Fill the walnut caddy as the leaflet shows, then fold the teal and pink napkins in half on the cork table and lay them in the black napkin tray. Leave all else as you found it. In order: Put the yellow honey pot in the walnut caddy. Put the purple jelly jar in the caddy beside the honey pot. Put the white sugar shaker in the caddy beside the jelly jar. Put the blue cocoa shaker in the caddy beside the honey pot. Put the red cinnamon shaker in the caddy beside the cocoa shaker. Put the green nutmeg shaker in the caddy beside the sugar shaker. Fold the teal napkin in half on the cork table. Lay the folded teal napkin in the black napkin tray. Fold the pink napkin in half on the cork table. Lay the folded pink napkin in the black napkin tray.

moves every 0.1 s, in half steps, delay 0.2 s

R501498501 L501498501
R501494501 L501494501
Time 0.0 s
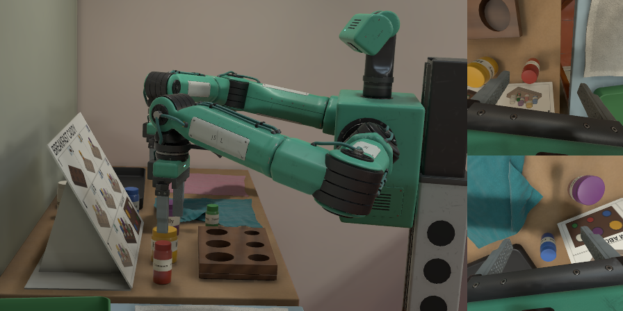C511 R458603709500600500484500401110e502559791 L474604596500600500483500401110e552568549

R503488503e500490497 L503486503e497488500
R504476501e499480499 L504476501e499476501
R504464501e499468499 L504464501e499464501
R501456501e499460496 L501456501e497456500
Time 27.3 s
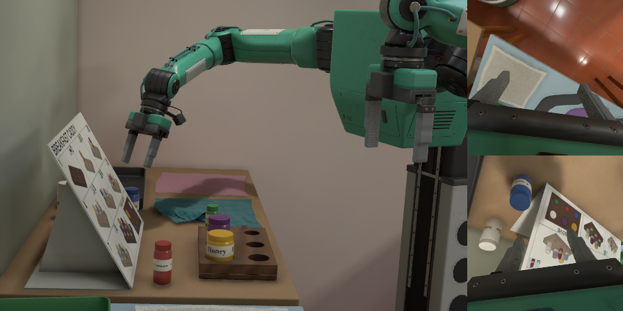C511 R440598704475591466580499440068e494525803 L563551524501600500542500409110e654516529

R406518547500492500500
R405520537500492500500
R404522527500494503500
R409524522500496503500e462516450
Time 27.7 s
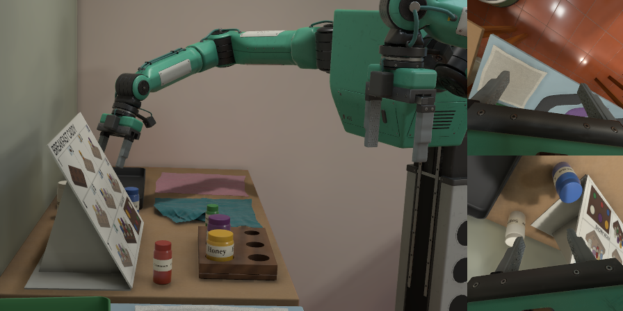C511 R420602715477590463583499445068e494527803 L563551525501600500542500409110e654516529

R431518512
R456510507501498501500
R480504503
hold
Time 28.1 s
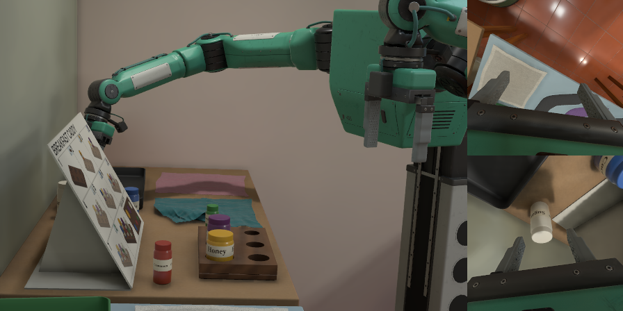C511 R402607719477590462585499448068e487531793 L563551524501600500542500409110e654516529

hold
hold
hold
hold
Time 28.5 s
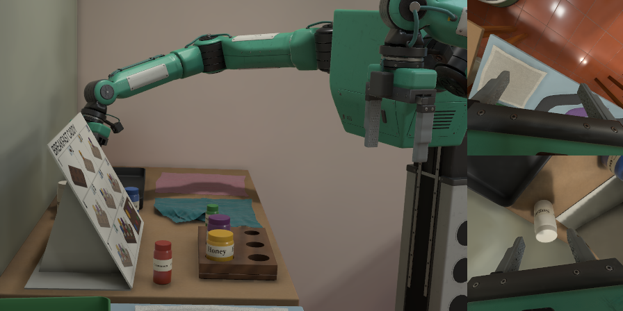C511 R401607719477590463585500448068e486531792 L563551524501600500542500409110e654516529

R493506490
R486516480
R482532473
R480542472
R483548472
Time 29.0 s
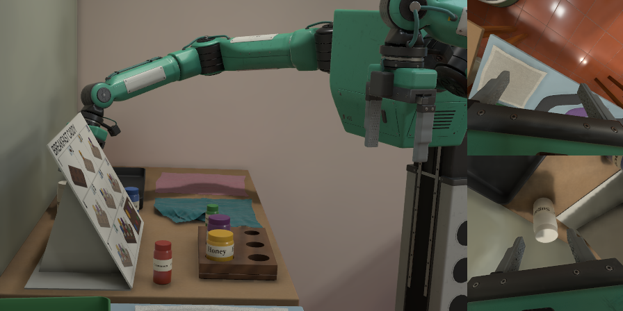C511 R398611715477590463585500448068e484534787 L563551524501600500542500409110e654516529

R488546476
R492540483e488520465
R493530487e490516470
R497518494e490512479
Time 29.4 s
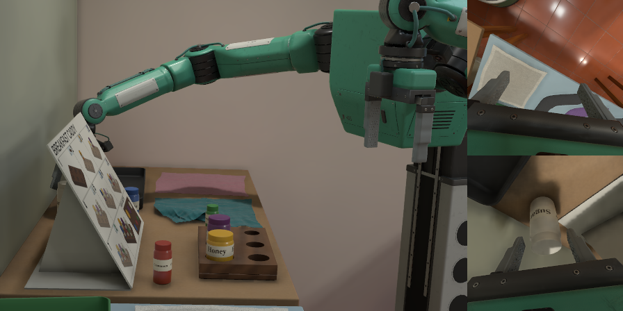C511 R395621710477590463585500448068e481539780 L563551524501600500542500409110e654516529

hold
hold
R501496501500500500474
hold
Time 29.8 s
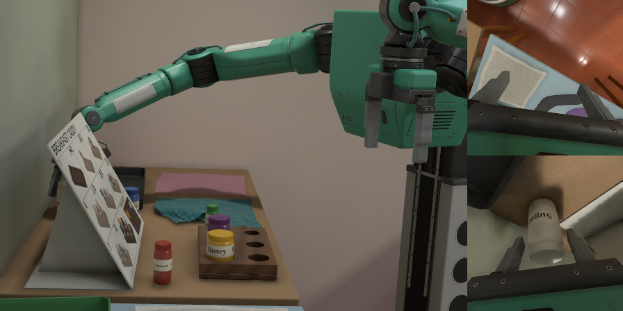C511 R394623709477590463585500448068e480540778 L563551524501600500542500409110e654516529

hold
hold
R503496500
R503482500
R503464503
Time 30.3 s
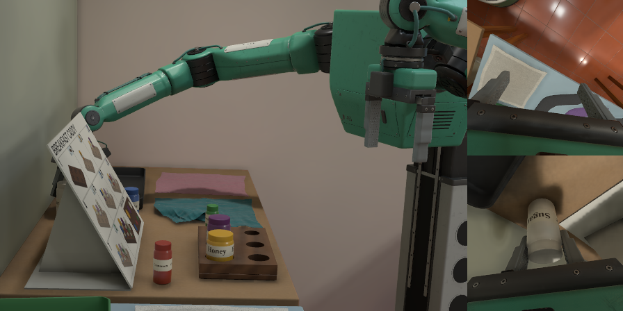C511 R394623709477590463585500448047e480540778 L563551524501600500542500409110e654516529

R508444506
R520434509
R545430517
R572436525e533460568
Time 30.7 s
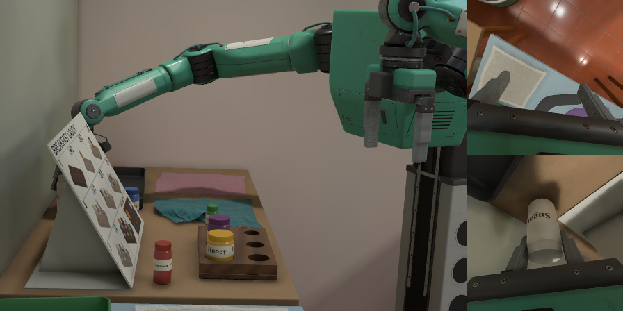C511 R395615709477590463585500448047e481536782 L563551524501600500542500409110e654516529

R592444525e543462575
R599448518e546468570
R602454507e546476561
R605460495e542482549
